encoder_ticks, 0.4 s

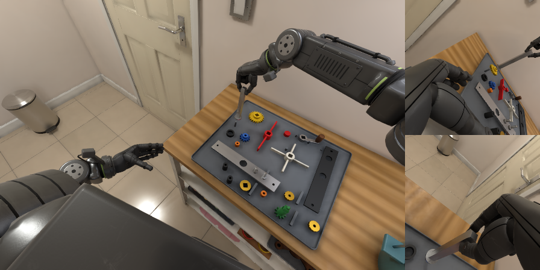R joints 93 5 -97 58 111 -51 -25, 598 99 203, -1 0 -100, 31 95 -1, 3, tips 13 27 104, 13 49 105, 6 37 55, -8 33 49, -18 34 44. L joints -43 12 36 128 103 -59 29, 299 266 126, 29 -96 -3, -89 -28 36, 81, tips 13 10 103, 18 -89 104, 3 -90 105, -11 -90 102, -24 -88 86. Torso joints 782. Base. Camera 120 32 592, 54 24 -81, 41 -91 0
3101,2110,941,2711,3309,1465,1761,3,13,27,104,13,49,105,6,37,55,-8,33,49,-18,34,44,1556,2189,2462,3500,3225,1375,2383,81,13,10,103,18,-89,104,3,-90,105,-11,-90,102,-24,-88,86,782,0,0,2048

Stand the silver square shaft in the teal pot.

3293,2191,822,2986,3194,1547,2244,0,15,43,98,16,33,99,6,37,53,-8,34,47,-18,34,44,1554,2192,2466,3506,3224,1376,2391,81,13,10,103,18,-89,104,3,-90,105,-11,-90,102,-24,-88,86,778,0,0,2048
